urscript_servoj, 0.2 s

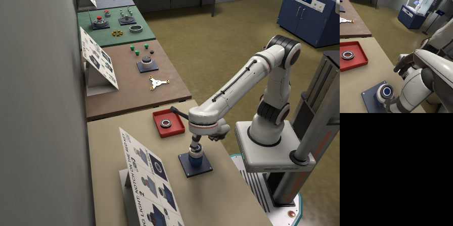R joints -41 12 94 -70 140 118, 424 194 156, 15 -11 -98, -62 -78 -1, 90, tips 21 11 176, 33 122 178, 9 122 178, -14 57 94, -30 55 84. Torso joints 405. Base. Camera 553 853 904, 0 -74 -67, -100 2 -2
servoj([-0.7108, 0.2074, 1.6357, -1.2138, 2.4437, 2.0669])
rq_move(87)
set_thumb([0.021, 0.011, 0.176])
set_index([0.033, 0.122, 0.178])
set_middle([0.009, 0.122, 0.178])
set_ring([-0.014, 0.057, 0.094])
set_little([-0.030, 0.055, 0.084])
set_torso([0.405])
set_base([0.000, 0.000, 0.0000])

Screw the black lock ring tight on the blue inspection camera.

servoj([-0.8271, 0.0586, 1.8008, -1.2764, 2.2698, 2.0312])
set_ring([-0.014, 0.058, 0.094])
